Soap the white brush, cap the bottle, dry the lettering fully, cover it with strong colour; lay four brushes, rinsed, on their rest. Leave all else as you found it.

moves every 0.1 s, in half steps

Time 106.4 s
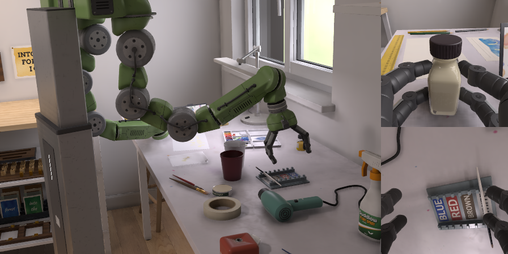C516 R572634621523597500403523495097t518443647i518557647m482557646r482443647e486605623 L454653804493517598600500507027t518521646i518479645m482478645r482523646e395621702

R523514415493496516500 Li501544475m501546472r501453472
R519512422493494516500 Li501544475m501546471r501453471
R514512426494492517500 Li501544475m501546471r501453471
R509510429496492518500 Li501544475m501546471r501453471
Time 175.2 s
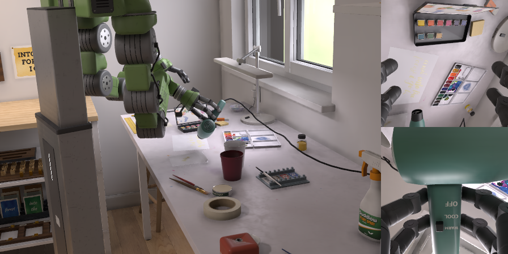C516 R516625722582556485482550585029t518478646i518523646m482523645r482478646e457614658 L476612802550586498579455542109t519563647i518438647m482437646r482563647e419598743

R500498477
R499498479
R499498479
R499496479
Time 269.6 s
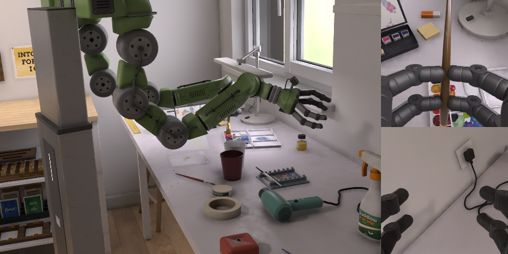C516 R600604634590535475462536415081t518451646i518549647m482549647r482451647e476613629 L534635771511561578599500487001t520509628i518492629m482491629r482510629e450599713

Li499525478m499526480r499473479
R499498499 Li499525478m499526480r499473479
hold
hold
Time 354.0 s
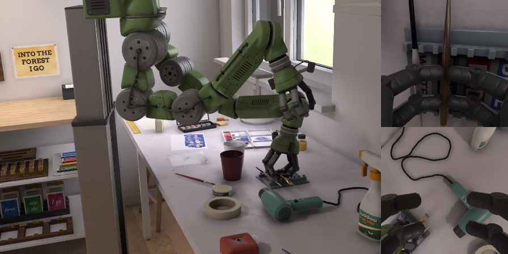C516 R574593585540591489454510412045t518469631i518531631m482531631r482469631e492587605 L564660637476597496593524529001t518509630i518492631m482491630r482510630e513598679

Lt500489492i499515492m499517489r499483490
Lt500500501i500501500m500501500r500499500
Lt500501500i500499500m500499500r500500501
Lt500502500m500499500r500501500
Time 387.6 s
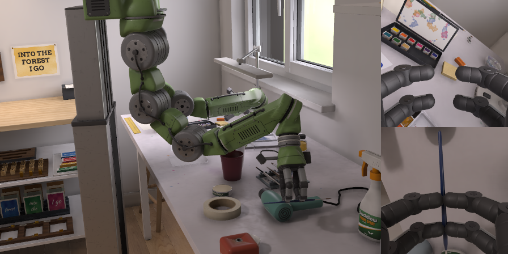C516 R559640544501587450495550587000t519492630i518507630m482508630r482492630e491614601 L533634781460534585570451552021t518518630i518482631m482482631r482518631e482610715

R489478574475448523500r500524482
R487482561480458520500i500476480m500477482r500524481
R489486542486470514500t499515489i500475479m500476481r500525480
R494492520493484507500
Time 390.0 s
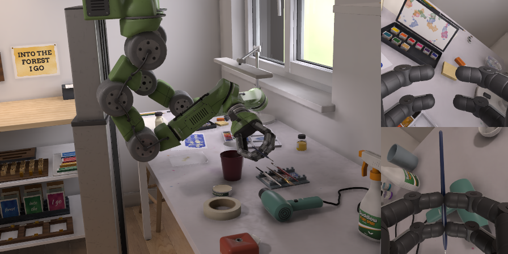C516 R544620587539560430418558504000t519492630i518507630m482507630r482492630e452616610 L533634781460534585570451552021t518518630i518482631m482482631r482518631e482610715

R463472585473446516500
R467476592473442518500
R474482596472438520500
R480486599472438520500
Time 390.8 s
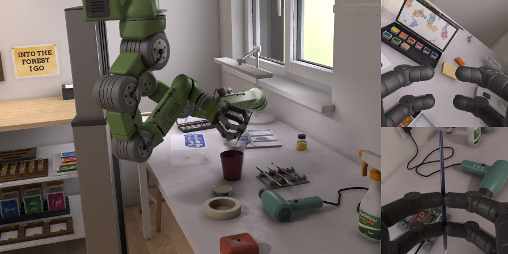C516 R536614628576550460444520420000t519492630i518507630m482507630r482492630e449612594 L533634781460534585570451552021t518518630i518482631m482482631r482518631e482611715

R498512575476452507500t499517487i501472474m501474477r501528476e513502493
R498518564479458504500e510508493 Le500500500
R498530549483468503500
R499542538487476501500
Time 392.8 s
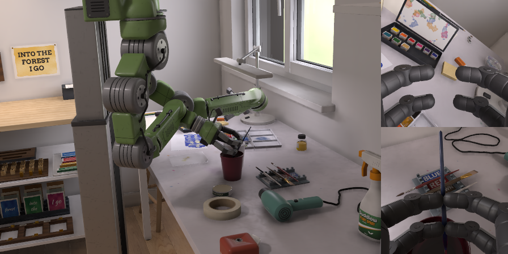C516 R535634643586547480478499403000t518492630i518507630m482508630r482492630e449614586 L533634781460534585570451552021t518518630i518482631m482482631r482518631e482611715

R528500526500500500500
R514500548t500516488i501472473m501474477r501528476
R491498548
R473498513
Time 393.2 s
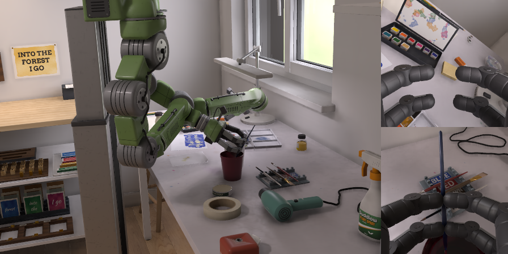C516 R538634651586547480478499403000t518492630i518507630m482508630r482492630e453616593 L534634781460534585570451552021t518518630i518482631m482482631r482518631e482611715

R468498473
R483500452
R506500452
R523500486
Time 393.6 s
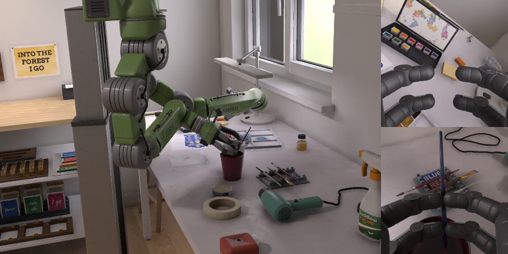C516 R535634643586547480478500402000t518492630i518507630m482508630r482492630e449614586 L533634781460534585570451552021t518518630i518482631m482482631r482518631e482611715

R528500526
R514498548
R493498547
R473498513
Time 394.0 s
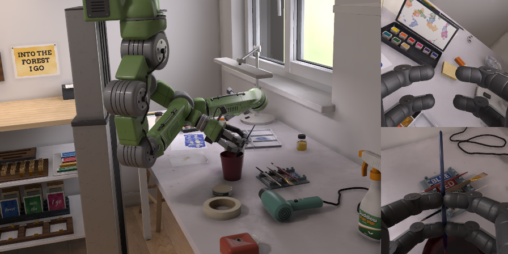C516 R538634650586547480478499403000t518492630i518507630m482508630r482492630e453616593 L534634781460534585570451552021t518518630i518482631m482482631r482518631e482611715

R468498473
R483500452
R503500452
R511498489
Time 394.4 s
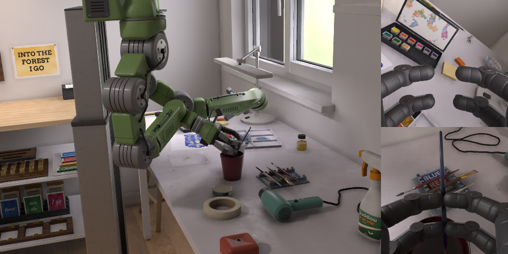C516 R535634643586547480478500402000t518492630i518507630m482508630r482492630e449614586 L533634781460534585570451552021t518518630i518482631m482482631r482518631e482611715

R510498527
R506500528
hold
hold
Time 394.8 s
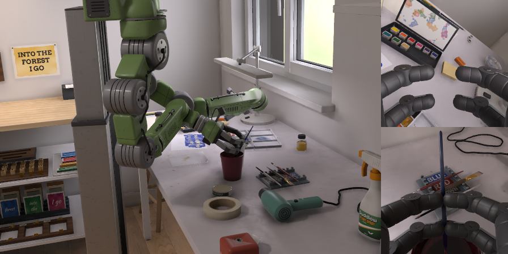C516 R536634647586547480478499403000t518492630i518507630m482508630r482492630e451615590 L534634781460534585570451552021t518518630i518482631m482482631r482518631e482611715

hold
hold
R497490500
R499478501t500516489i501472472m501474477r501528476
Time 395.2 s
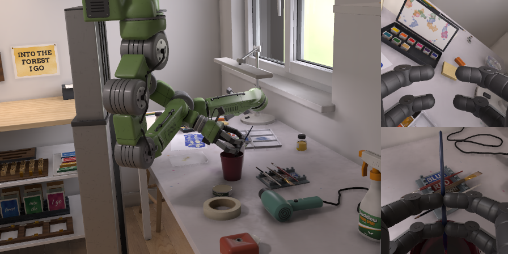C516 R536633646586547480478499403000t518492630i518507630m482508630r482492630e451615590 L533634781460534585570451552021t518518630i518482631m482482631r482518631e482611715

R500462500
R499448499
R499442499501500501500
R501442499504502501500
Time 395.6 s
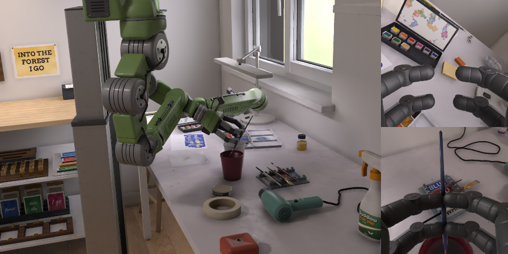C516 R536624647586548481478500402000t519492630i518507630m482508630r482492630e452614591 L533634781460534585570451552021t518518630i518482631m482482631r482518631e482611715

R506454497510508507500
R511470497517512511500
R517486497523518517500
R523498494528524523500
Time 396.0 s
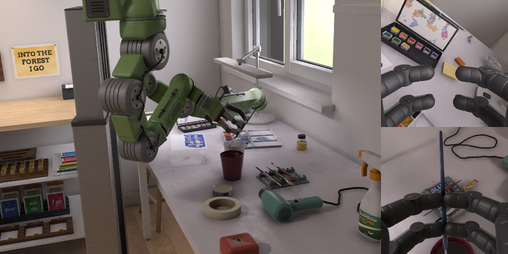C516 R539617646579557480469509405000t519492630i518507630m482508630r482492630e453613599 L533634781460534585570451552021t518518630i518482631m482482631r482518631e482611715

R531508494531530528500
R538514496531534531500
R547516499527536533500
R557518500525536534500
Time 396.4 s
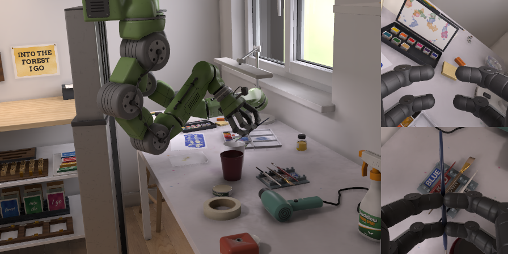C516 R547621645558578477443519420000t519492630i518507630m482508630r482492630e463611614 L533634781460534585570451552021t518518630i518482631m482482631r482518631e482611715

R558520502518532533500
R557522503514528531500
R552522502511524528500
R548524500511522525500
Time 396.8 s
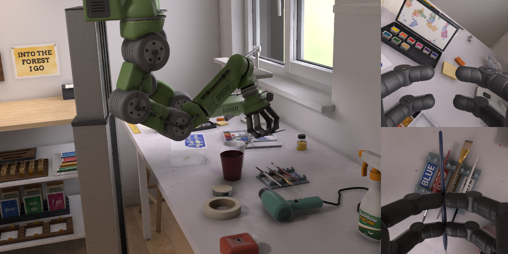C516 R559626646532592477423511437000t519492630i518507630m482508630r482492630e481604624 L533634781460534585570451552021t518518630i518482631m482482631r482518631e482611715

R548532497511522525500
R548538494510524527500e574464514
R548544492510524530500e575460510 Le503490500
R548548489511524528500e579466506 Le503498500
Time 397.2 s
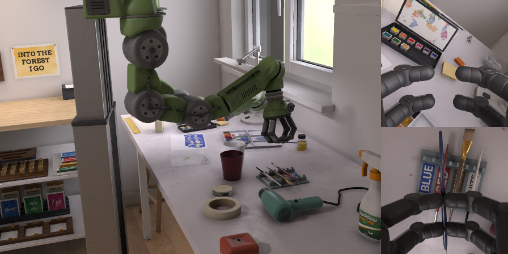C516 R570634645507598481412497452000t519492630i518507630m482508630r482492630e498596628 L533634781460534585570451552021t518518630i518482631m482482631r482518631e482609715

R542552489510524527500e578478504
R538548487510522524500i501472471m501474477r501528476e574480500
R530542487510518521500i501472471m501474477r501528476
R524534490507514518500i501472471m501474477r501528476
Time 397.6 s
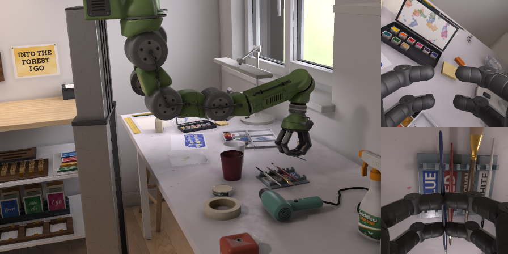C516 R578645643484598489408481467000t519492630i518507630m482508630r482492630e514591628 L534634781460534585570451552021t518518630i518482631m482482631r482518631e482610715

R516524493503510511500i501472471m501474477r501528476
R507516496503506506500i501472471m501474477r501528476
R501508496i501472471m501474477r501528476
Ri501472471m501474477r501528476
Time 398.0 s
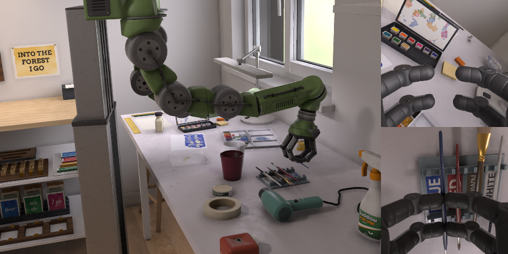C516 R580649642477597492407475471000t519492630i518507630m482508630r482492630e520590628 L533634781460534585570451552021t518518630i518482631m482482631r482518631e482610715

Ri501472471m501474477r501528476
R497498500i501472471m501474477r501528476
Ri501472471m501474477r501528476
R497504500i501472471m501474477r501528476
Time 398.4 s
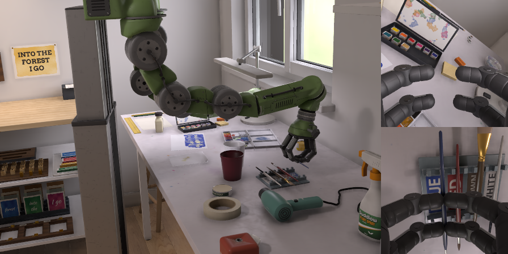C516 R580649642477597492407476471000t519492630i518507630m482508630r482492630e520590628 L533634781460534585570451552021t518518630i518482631m482482631r482518631e482610715

R499512499i501472471m501474477r501528476
R499522499t499516490i501472471m501474478r501528476
R497530500i501472471m501474478r501528476
R497530500i501472471m501474478r501528477
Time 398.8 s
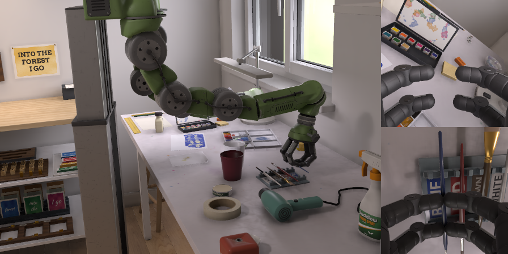C516 R580654642477597492407476471000t518492630i518507630m482508630r482492630e520592628 L533634781460534585570451552021t518518630i518482631m482482631r482518631e482610715

R497526500499500499500i501472471m501474478r501528476
R497522500i501472471m501474478r501528476
R497516500t501516489i501472471m501474478r501528476
R499510499i501472471m501474478r501528476
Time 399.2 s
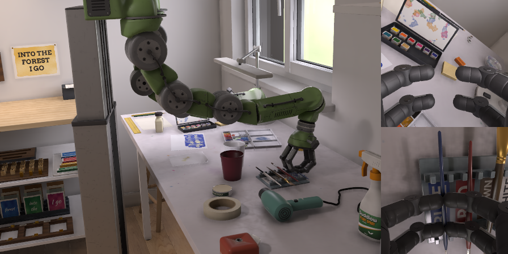C516 R580659642477597491407476471000t517492630i518506630m482508630r482492630e520594628 L533634781460534585570451552021t518518630i518482631m482482631r482518631e482610715

R499506499i501472471m501474478r501528476
hold
hold
hold
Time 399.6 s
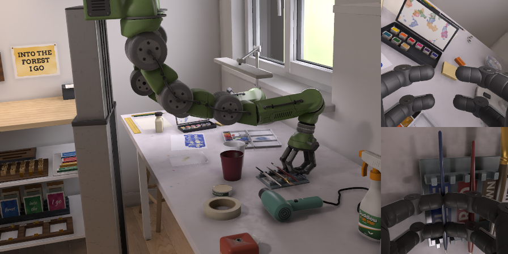C516 R580660642478597491407476471000t518492630i518507630m482508630r482492630e519595628 L533634781460534585570451552021t518518630i518482631m482482631r482518631e482610715

Rt500508495i501483487m501485490r501516490
Rt499500500i500499500m500499500r500501500
Rt500499500i500501500m500501500r500499500
Rt500498500i500502500
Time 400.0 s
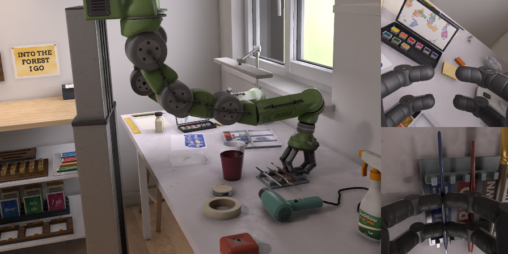C516 R580660642478597491407476471000t517491630i518507631m482508630r482491631e519595628 L533634781460534585570451552021t518518630i518482631m482482631r482518631e482610715

Rt501497500i500503500m500502500r500498500
Rt500497500i500503500m500503500r500497500
Rt500492500i500510500m500510500r500491500
Rm500508500
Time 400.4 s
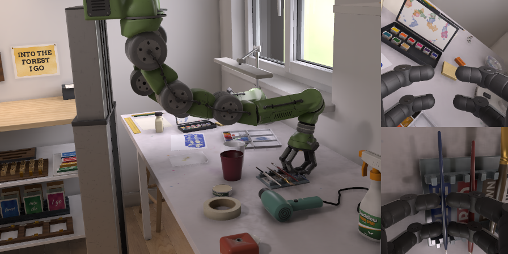C516 R580660642478597491407476471007t518487630i518511631m482512630r482488630e519595628 L533634781460534585570451552021t518518630i518482631m482482631r482518631e482610715

hold
hold
hold
hold
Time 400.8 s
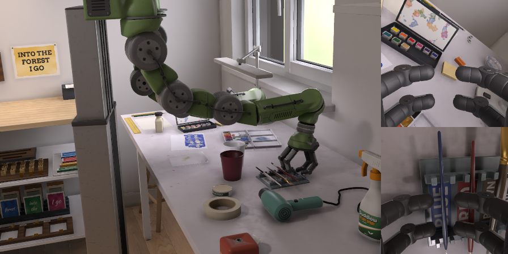C516 R580660642478597491407476471020t518482630i518518631m482517630r482482630e519595628 L533634781460534585570451552021t518518630i518482631m482482631r482518631e482610715

hold
hold
R499488499t501497500i500503500m500503500r500497500 Lt500503500i500497499m500497500r500503500
R496474499t501492500i500508500m500509500r500492500 Lt500509500i500492499m500491500r500509500
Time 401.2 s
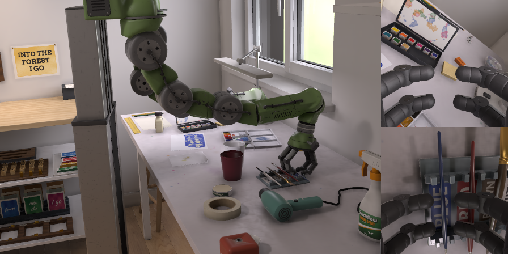C516 R580659642478597491407476471021t518481630i518518631m482518630r482481630e519595628 L533634781460534585570451552022t518519630i518481631m482482631r482518631e482610715

R487458496t500487501i500514500m500514500r500487500 Lt500514502i500486501m500486501r500514501
R476446493t500485506i500517508m500517508r500483508 Lt500515506i500483508m500483508r500518508
R460442489t500485512i500518514m500519515r500481515 Lt500515513i500481516m500481515r500519515
R449446486t500482514i500517514m500518514r500482514 Lt500516514i500486513
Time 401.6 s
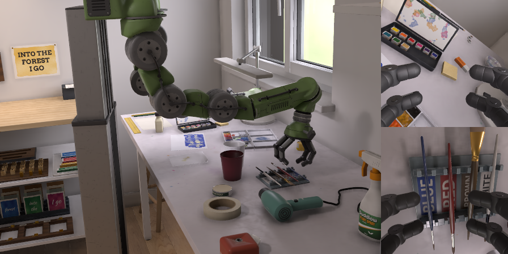C516 R576648641479597491407477471055t518465636i518536638m482536638r482464638e514592627 L533634781460534585570451552057t518536637i518463638m482463638r482537638e482610715

R452460489i500512509m500512509r500488509 Li500489508m500489508r500511508
R463474491r500495503
R480488494i500502501 Lt500502501
hold
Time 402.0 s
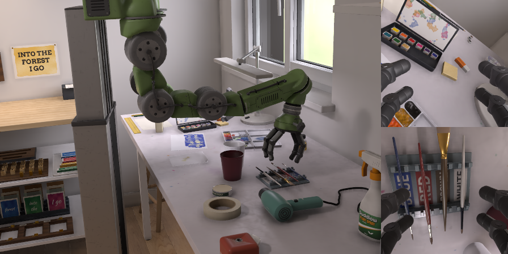C516 R568642639478597491407477471080t518452647i518548647m482548647r482452646e507590625 L533634781460534585570451552079t518547647i518452646m482452646r482548646e482610715

hold
hold
hold
hold
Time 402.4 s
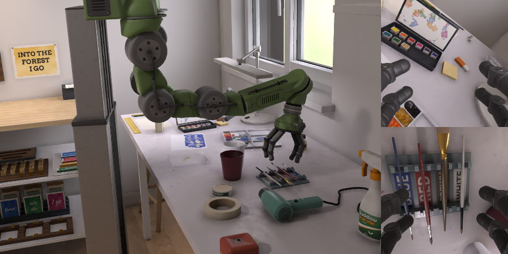C516 R568642639478597491407476471080t518452646i518548647m482548647r482452646e508589625 L533634781460534585570451552080t518548647i518452646m482452646r482548646e482610715

hold
R497500497 L497498497
hold
hold
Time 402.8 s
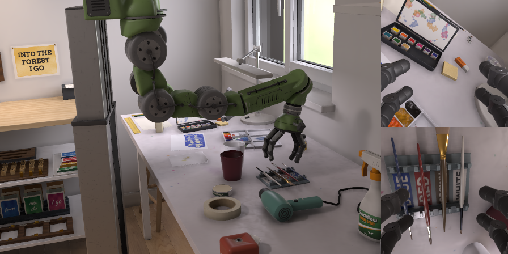C516 R568642639478597491407476471080t518452646i518548647m482548647r482452646e508589625 L533634781460534585570451552080t518548647i518452646m482452646r482548646e482610715

hold
R497494494500500497500
R499488487501500496500
R499482476500500492500
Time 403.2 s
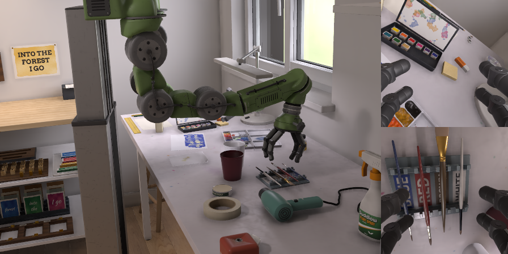C516 R568641637479597491407478471080t518452646i518548647m482548647r482452646e507589624 L533634781460534585570451552080t518548647i518452646m482452646r482548646e482610715

R499476467500500489500
R500472463501500487500
R500468460500500486500
R500470460500500486500
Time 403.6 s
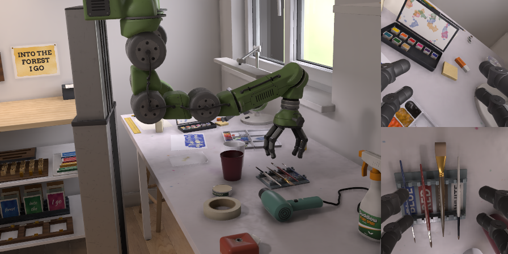C516 R569636630489599492405487471080t518452646i518548647m482548647r482452646e501590621 L533634781460534585570451552080t518548647i518452646m482452646r482548646e482610715

R500472460500498486500
R499472462499498487500
R500470460499500487500
R501470459500500486500
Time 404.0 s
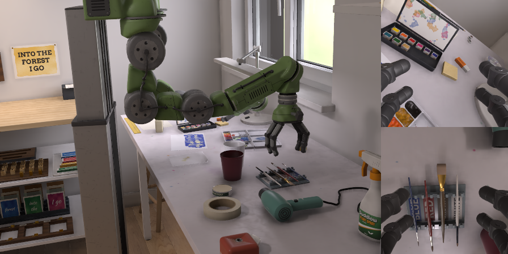C516 R569629621500600492405497470080t518452646i518548647m482548647r482452646e497590617 L533634781460534585570451552080t518548647i518452646m482452646r482548646e482610715

R500470458500500486500e473480484 Le503502500
R499470459500500486500e475484486
R500470463500500486500e484508487 Le504498501
R499478470500500489500e494514492
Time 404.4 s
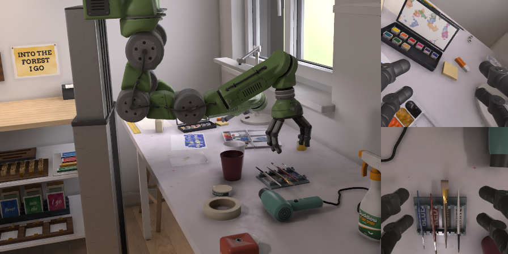C516 R570623613511599492405508470080t518452646i518548647m482548647r482452646e492589614 L533634781460534585570451552080t518548647i518452646m482452646r482548646e482611715

R500484480499500493500e496506493
R500492489e499504496
hold
R497498500500500500500
